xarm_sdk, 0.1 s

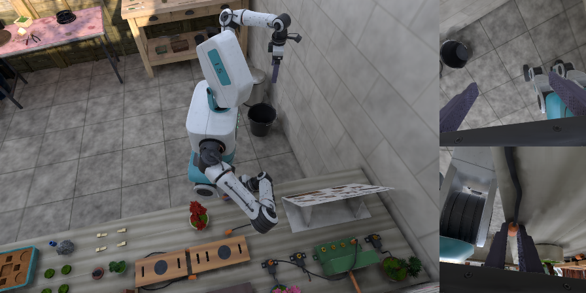R 102 -226 18, -75 -17 -64, 21 -98 0, 17. L 309 314 441, 0 0 -100, 0 -100 0, 128. Base. Camera 202 -734 1273, -12 55 -83, 99 12 -6
right.set_servo_cartesian([102.4, -225.5, 18.5, 179.7, 50.0, 12.1])
right.set_gripper_position(112)
left.set_servo_cartesian([309.0, 314.1, 441.3, -180.0, 0.0, 0.0])
left.set_gripper_position(850)
base.move(0.0, 0.0, 0.0)

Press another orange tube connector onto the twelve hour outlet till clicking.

right.set_servo_cartesian([105.9, -227.6, 33.5, 179.7, 49.9, 12.1])
right.set_gripper_position(0)
